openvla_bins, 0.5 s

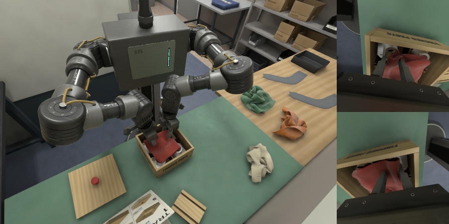R -82 140 812, 13 63 77, -54 -61 59, 35. L -8 107 842, -11 74 66, 53 60 -60, 36. Base. Camera 1639, 4 -64 -77

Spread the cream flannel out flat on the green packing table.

129 106 102 128 128 128 82 136 104 99 128 133 134 76 128 128 128
